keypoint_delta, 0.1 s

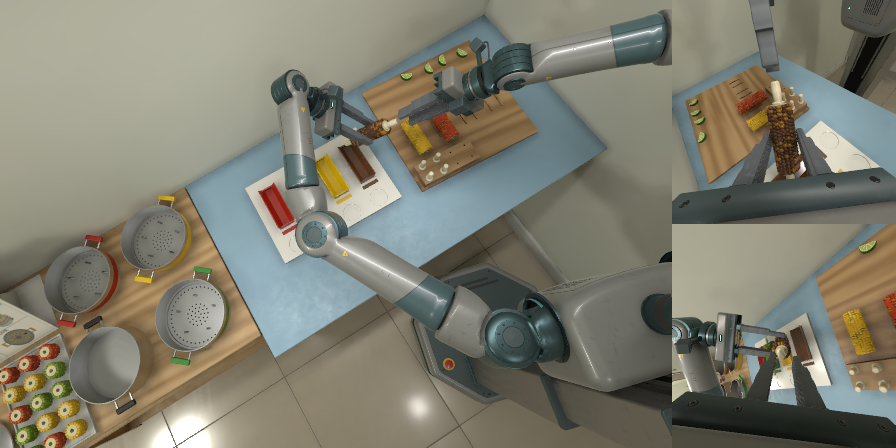R 126 822 492, -70 72 4, 71 70 -4, 30. L 26 905 498, 70 71 -5, -8 1 -100, 45. Base. Camera 1086, -7 96 26, 100 7 0

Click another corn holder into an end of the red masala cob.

R511519498529535498540521497 L506503497470526513483516487 B500500500
